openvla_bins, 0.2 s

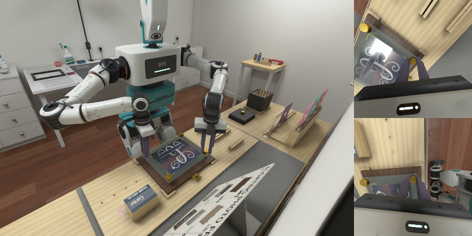R -144 156 790, -3 84 53, -48 -48 74, 23. L 136 151 809, -3 84 54, 100 6 -4, 24. Base. Camera 626, 3 -84 -53

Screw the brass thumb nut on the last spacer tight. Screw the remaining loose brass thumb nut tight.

128 128 128 129 89 103 69 128 128 128 129 88 103 77 128 128 128
